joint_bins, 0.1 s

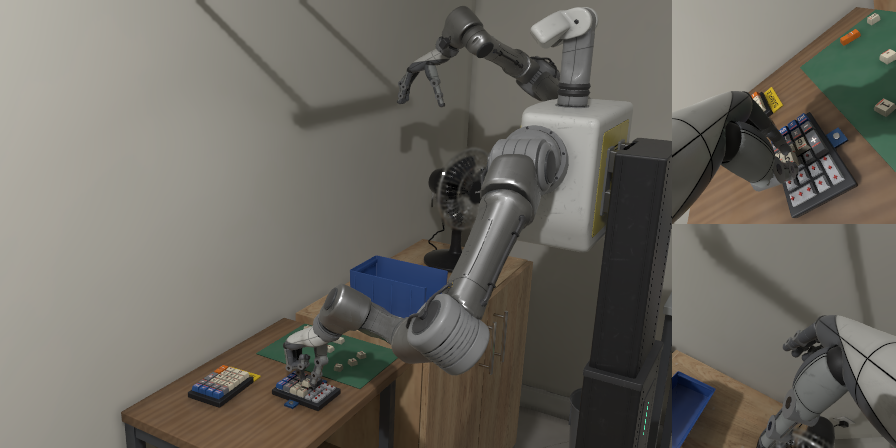R joints 76 77 -35 134 83 -101 75, 536 -255 1382, 0 0 -100, 100 -6 0, 104, tips 9 -10 133, 25 112 135, 7 113 135, -11 113 131. L joints -7 59 -34 118 10 -49 57, 461 389 850, 0 0 -100, -100 -1 0, 3, tips 16 -36 134, 17 -64 136, 7 -47 73, -11 -45 65. Torso joints 861. Base. Camera -365 1536 1647, 52 -80 -30, -83 -55 1

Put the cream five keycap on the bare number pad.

128 128 128 128 128 128 128 255 128 128 128 128 128 128 128 128 128 128 128 128 128 127 128 128 127 127 128 0 128 128 128 128 128 128 128 128 128 128 128 128 128 128 128 128
